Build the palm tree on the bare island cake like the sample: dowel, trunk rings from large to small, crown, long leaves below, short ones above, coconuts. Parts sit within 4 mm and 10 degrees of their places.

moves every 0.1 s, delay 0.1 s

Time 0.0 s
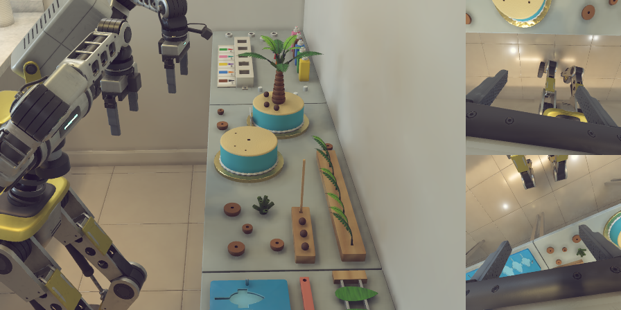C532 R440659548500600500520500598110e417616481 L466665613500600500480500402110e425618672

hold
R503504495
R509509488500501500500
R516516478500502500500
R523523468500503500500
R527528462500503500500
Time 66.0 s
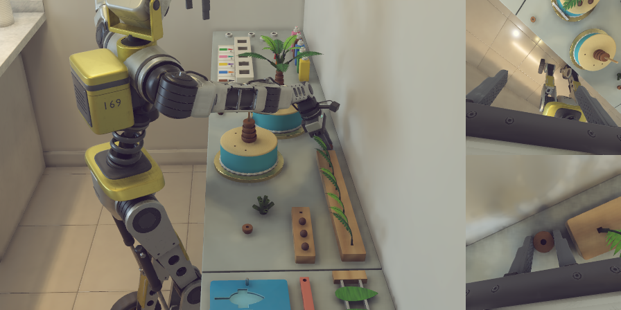C532 R583744651546588491479500402032e525669598 L477640687500600500548500412110e408594704

R500479500
R499479500500499500500
R497476496500493500500
R494473491500486500500
R491468486499479500500
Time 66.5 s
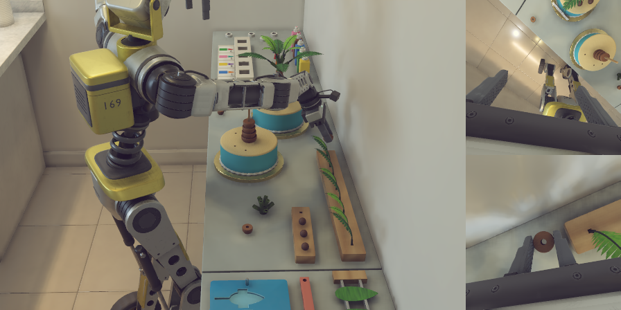C532 R582731651547588494487500401032e536660586 L477640687500600500548500412110e408594704

R488461484499474501500
R486455482500470501500
R484451481500467501500
R483449480500466501500
R483448480500465501500
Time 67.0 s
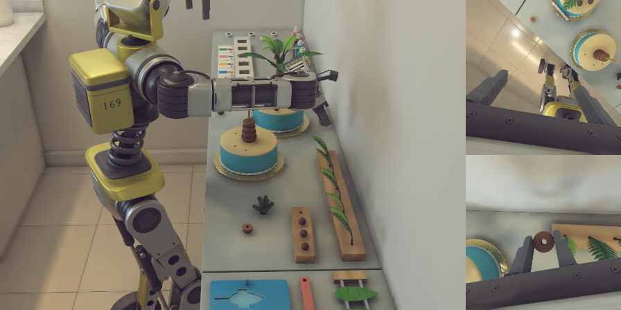C532 R575708642543588518538500408032e545645558 L477640686500600500548500412110e408594704

R479451479500464500500
R470456477500462500500
R460466476499461500500
R451481478500462501500e492495462
R444493482500463501500e492497469
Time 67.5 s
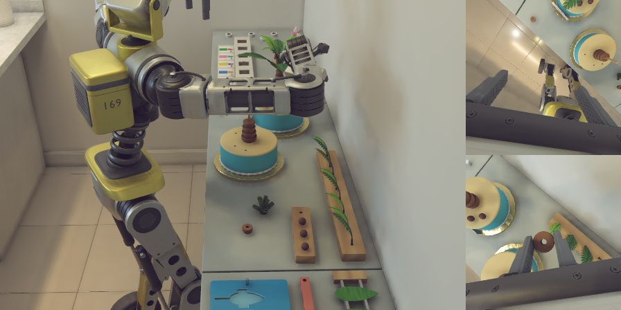C532 R558686630523588541588500452032e543638533 L477640686500600500548500412110e408594704

R439498489500463501500
R437500498500464501500
R440500506500466501500
R448501509500470500500
R461501507500478500500
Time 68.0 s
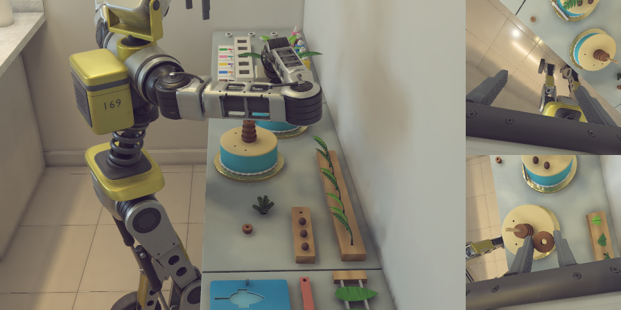C532 R527685628493589546599500515032e543639532 L477640687500600500548500412110e408594704

R476500504500486501500
R489500502
hold
R500500500500500500500
hold
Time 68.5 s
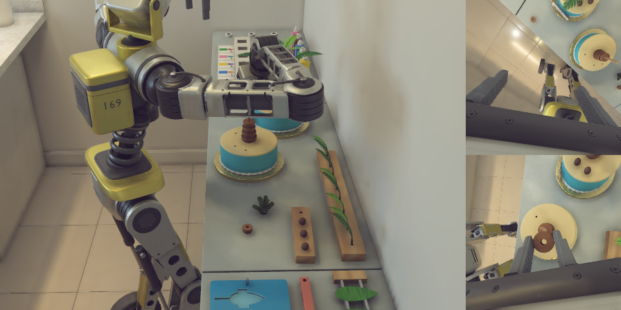C532 R518685629485589544595501532032e543639535 L477640687500600500548500412110e408594704

R500500502
R497500507
R495501511
R495501512
R496502510501501500500
R498504505
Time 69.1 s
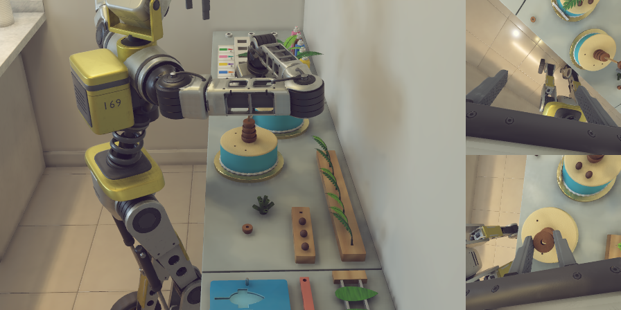C532 R516685633485589544595501532032e544639540 L477640687500600500548500412110e408594704

R499507501500500499500
R500509500
R500513500500500500500
R500521500e500506501
R500528500
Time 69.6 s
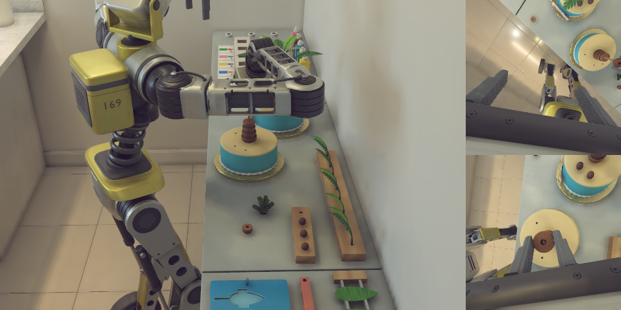C532 R516691635486588544595500531032e545642541 L477640687500600500548500412110e408594704

R500530501
R500527500
R500519500
R500512500
hold
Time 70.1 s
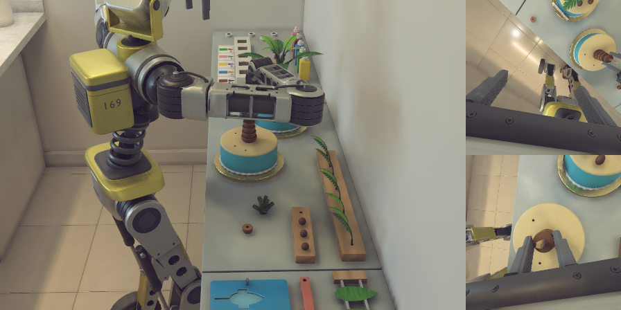C532 R516704635486588544595500531032e545647542 L477640687500600500548500412110e408594704

hold
hold
R500500500500500500513
hold
hold
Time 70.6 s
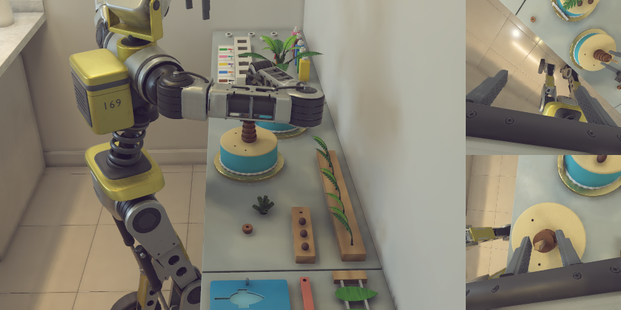C532 R516705635485588545595500531045e545648542 L477640687500600500548500412110e408594704

hold
R501497498
R502491495
R503483492
R504475488
R504479479500493500500
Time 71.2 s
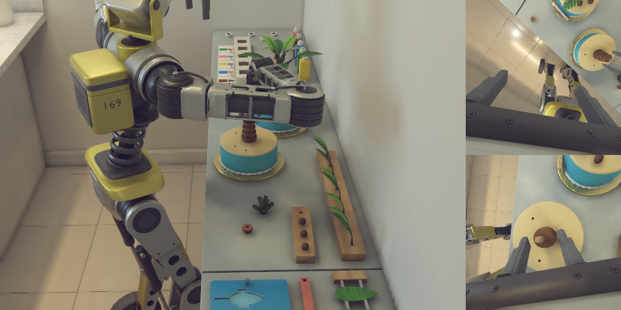C532 R517700632486588545595500531045e544645538 L477640687500600500548500412110e408594704

R499500463500477500500
R496520449499463500500
R494529442500457501500
R494530440500455501500e486509469
R495530439500454500500
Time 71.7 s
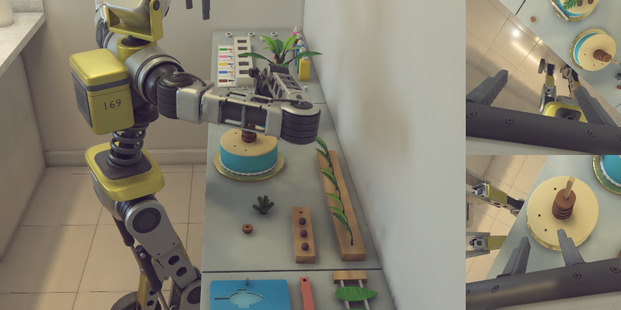C532 R516703612467588533571500570045e539648522 L477640686500600500548500412110e408594704

R496529439500454500500
R497530438499455500500
R498530438499455500500
R499530438500454500500
R500529439500454500500
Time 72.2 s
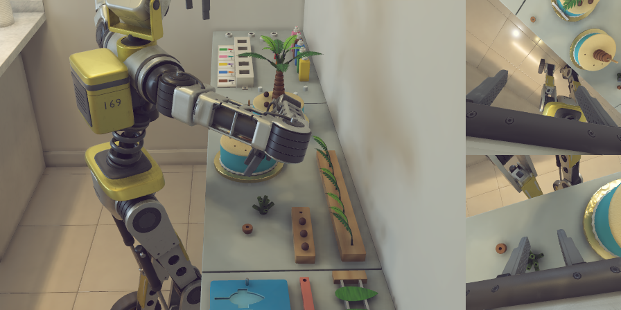C532 R513719579452588498496500600045e532652511 L477640687500600500548500412110e408594704

R501528441500456499500
R502525448499461499500e491500488
R502519461499471499500
R502511477500481500500
R501505490500491500500
